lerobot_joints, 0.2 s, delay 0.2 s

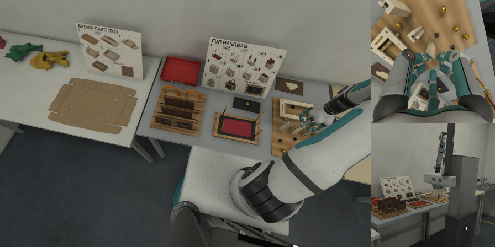R joints 38 42 105 0 33 -130, 472 -318 150, 0 0 -100, -4 100 0, 33, tips 0 -25 146, 24 -7 146, 14 20 146, -14 20 146, -24 -8 146. Torso joints 874. Base. Camera -1 198 938, 38 9 -92, 24 -97 0
{"j1.pos": 37.6, "j2.pos": 42.0, "j3.pos": 104.7, "j4.pos": -0.1, "j5.pos": 33.3, "j6.pos": -129.6, "grip.pos": 21, "thumb_x.pos": 0.0, "thumb_y.pos": -25.1, "thumb_z.pos": 146.3, "index_x.pos": 23.5, "index_y.pos": -7.2, "index_z.pos": 146.3, "middle_x.pos": 14.4, "middle_y.pos": 19.7, "middle_z.pos": 146.3, "ring_x.pos": -14.4, "ring_y.pos": 19.7, "ring_z.pos": 146.3, "little_x.pos": -23.6, "little_y.pos": -7.8, "little_z.pos": 146.4, "t1.pos": 873.7, "forward.pos": 0.0, "left.pos": 0.0, "turn_left.pos": 0.0}

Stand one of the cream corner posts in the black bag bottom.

{"j1.pos": 37.5, "j2.pos": 44.0, "j3.pos": 103.3, "j4.pos": -0.1, "j5.pos": 32.7, "j6.pos": -129.4, "grip.pos": 21, "thumb_x.pos": 0.0, "thumb_y.pos": -24.5, "thumb_z.pos": 146.3, "index_x.pos": 23.9, "index_y.pos": -7.3, "index_z.pos": 146.4, "middle_x.pos": 14.7, "middle_y.pos": 19.9, "middle_z.pos": 146.4, "ring_x.pos": -14.7, "ring_y.pos": 19.9, "ring_z.pos": 146.4, "little_x.pos": -23.7, "little_y.pos": -8.2, "little_z.pos": 146.4, "t1.pos": 873.7, "forward.pos": 0.0, "left.pos": 0.0, "turn_left.pos": 0.0}
